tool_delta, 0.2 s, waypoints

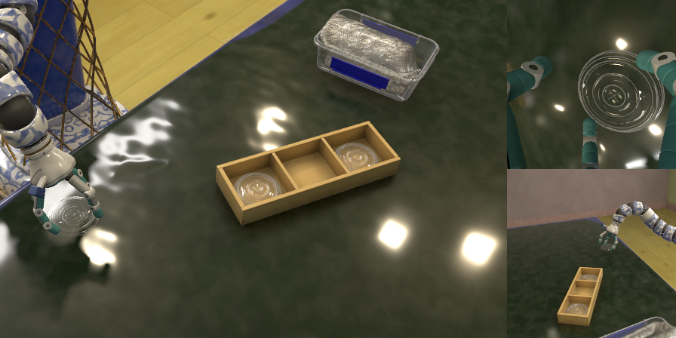R -274 1061 845, 44 86 -25, -76 51 41, 98, tips 0 -53 147, 53 27 147, -52 27 147. Camera 1951, 6 73 68, 100 -8 0

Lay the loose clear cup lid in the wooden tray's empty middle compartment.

R469445492503500499485i492499500m508499500
